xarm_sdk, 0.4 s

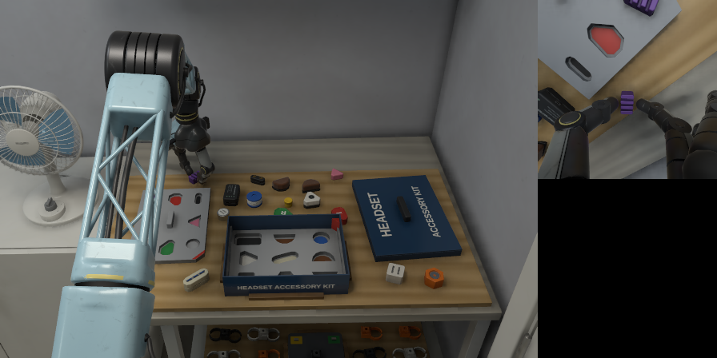R 880 -178 42, 0 0 -100, 84 55 0, 30, tips 0 -28 176, 30 125 156, 0 25 178, -30 124 157. Base. Camera -302 -151 943, 77 -15 -63, -22 -98 -3
arm.set_servo_cartesian([880.2, -178.4, 41.7, 179.8, -0.2, 123.1])
arm.set_gripper_position(165)
arm.move_thumb(0.0, -27.6, 175.9)
arm.move_index(30.3, 125.0, 156.5)
arm.move_middle(0.0, 25.3, 178.4)
arm.move_ring(-30.3, 124.5, 157.2)
base.move(0.0, 0.0, 0.0)

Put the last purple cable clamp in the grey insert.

arm.set_servo_cartesian([880.4, -178.5, 41.8, 179.8, -0.2, 123.1])
arm.set_gripper_position(24)
arm.move_thumb(0.0, -20.6, 175.9)
arm.move_index(30.3, 125.8, 155.7)
arm.move_middle(0.0, 17.0, 178.5)
arm.move_ring(-30.3, 126.5, 155.2)
base.move(0.1, 0.0, 0.0)
